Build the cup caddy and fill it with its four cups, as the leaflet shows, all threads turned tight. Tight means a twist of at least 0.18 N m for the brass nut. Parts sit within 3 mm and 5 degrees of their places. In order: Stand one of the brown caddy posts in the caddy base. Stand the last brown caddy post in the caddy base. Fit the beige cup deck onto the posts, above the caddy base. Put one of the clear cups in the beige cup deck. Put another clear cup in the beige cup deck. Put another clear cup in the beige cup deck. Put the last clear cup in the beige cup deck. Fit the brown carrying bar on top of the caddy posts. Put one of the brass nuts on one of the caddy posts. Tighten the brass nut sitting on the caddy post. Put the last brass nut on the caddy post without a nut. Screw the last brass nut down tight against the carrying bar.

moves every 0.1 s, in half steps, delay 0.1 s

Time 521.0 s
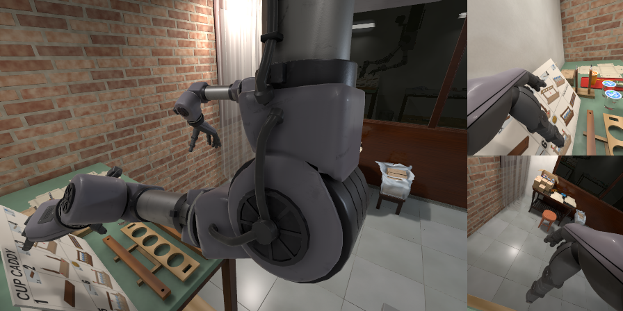C524 R461580468480598506566509575096t515488623i526605624m505606625r484606622l460602603e528510416 L405579345477587544597523504096t515512623i526395624m505394625r484394622l460398603e510524289

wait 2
Rr501490501l500498501
Rr504458494l505476507
Rr505437467l511447495
Rr503451447l512441467
Rr501479455l507464454
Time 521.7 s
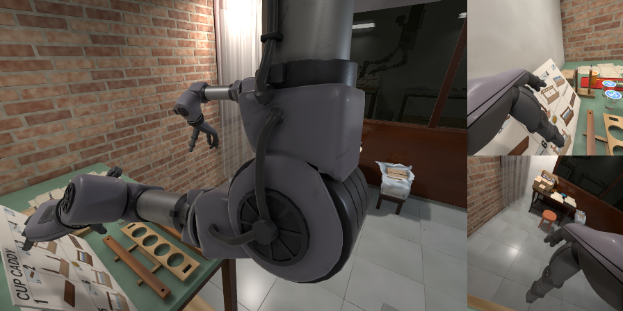C524 R461580468480598506566509575096t515488623i526605624m505606625r488560612l467573609e528510416 L405579345477587544597523504096t515512623i526395624m505394625r484394622l460398603e510524289

Rl501491467
Rr500500493l499502486
Rl500501494
B500499502
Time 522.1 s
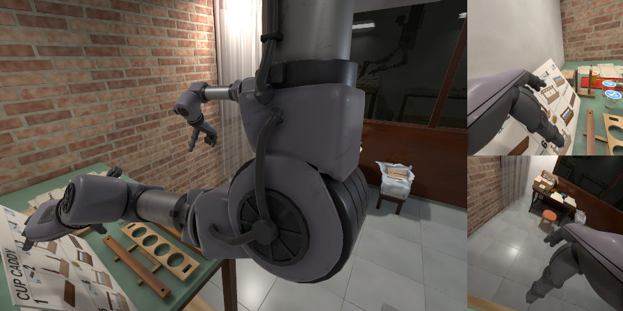C524 R461580468480598506566509575096t515488623i526605624m505606625r489540567l473538562e528510416 L405579345477587544597523504096t515512623i526395624m505394625r484394622l460398603e510524289

B500495507
B501489514
B501484521
B502478528
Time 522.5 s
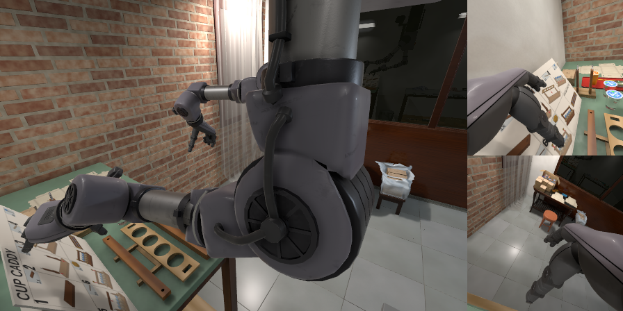C524 R459580468480598505565509576096t515488623i526605624m505606625r489540566l473538560e528510417 L406579344477587544597523506096t515512623i526395624m505394625r484394622l460398603e512524290

B502474535
B503468542
B503464547
B504459553
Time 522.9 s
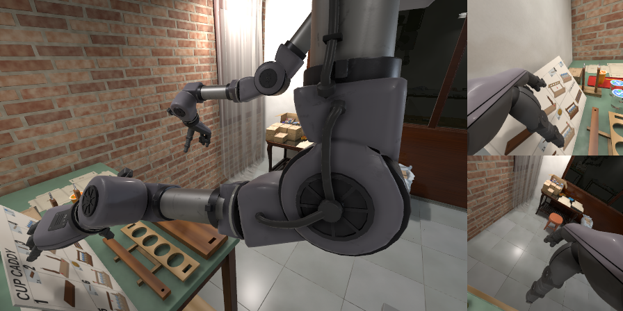C524 R454580468479598503557509582096t515488623i526605624m505606625r489540566l473538560e527510423 L413579339473587541596523515096t515512623i526395624m505394625r484394622l460398603e523524295

B505455559
B506451566
B506447570
B507444574
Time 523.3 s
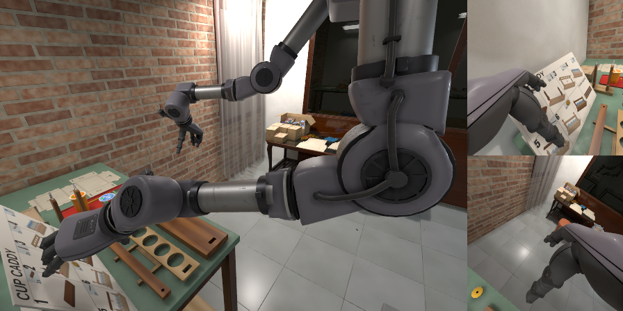C524 R444580466479598500543509590096t515488623i526605624m505606625r489540566l473538560e523510434 L425579333466587536592523531096t515512623i526395624m505394625r484394622l460398603e541524307

B507441578
B508439581
B508438583
B509435586
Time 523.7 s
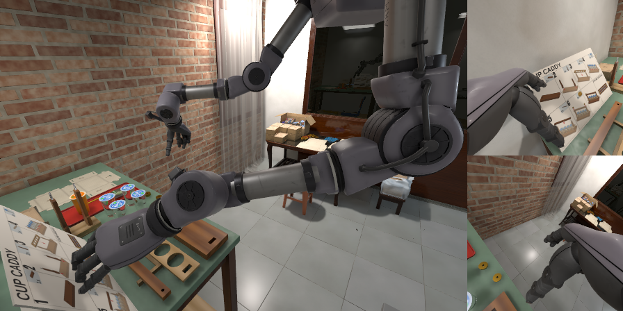C524 R431580461480598495522509597096t515488623i526605624m505606625r489540566l473538560e516510448 L442579327459587528583523551096t515512623i526395624m505394625r484394622l460398603e561524328

B509434588
B509433589
B509434588
B509434588
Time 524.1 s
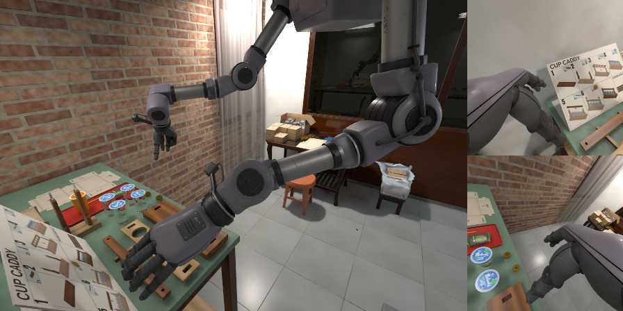C524 R419580453481598491497509600096t515488623i526605624m505606625r489540566l473538560e504510461 L463579325453587517568523570096t515512623i526395624m505394625r484394622l460398603e578524356

B509433589
B509434588
B509435586
B508438582
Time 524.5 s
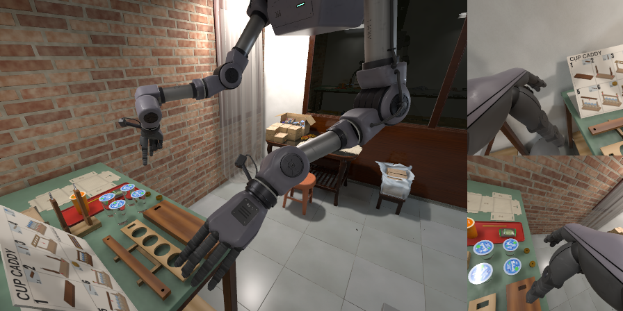C524 R409580441484598486472509596096t515488623i526605624m505606625r489540566l473538560e489510470 L484579329451587505548523585096t515512623i526395624m505394625r484394622l460398603e587524387

B507440580
B507443577
B507445573
B506449568
